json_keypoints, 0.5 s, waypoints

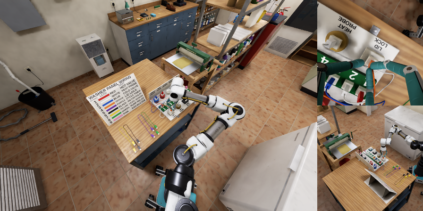R 231 -603 86, 1 2 -100, 50 86 2, 10, tips 0 -20 199, 6 3 198, -6 2 198. Base. Head -71 56. Camera 178 -75 901, 18 -53 -83, -95 -32 0
{"arm": {"points": [229.6, -604.6, 205.6, 223.9, -615.6, 85.3, 238.8, -590.0, 85.9], "thumb": [0.0, -20.3, 199.5], "index": [6.3, 3.3, 198.3], "middle": [-5.8, 2.3, 198.1]}, "base": [0.0, 0.0, 0.000], "head": [-1.246, 0.975]}

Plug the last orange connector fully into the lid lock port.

{"arm": {"points": [228.8, -607.0, 201.5, 223.2, -618.1, 81.0, 239.9, -589.6, 82.1], "thumb": [0.0, -20.1, 199.3], "index": [6.4, 4.1, 199.9], "middle": [-7.7, 6.8, 199.8]}, "base": [0.0, 0.5, 0.000]}
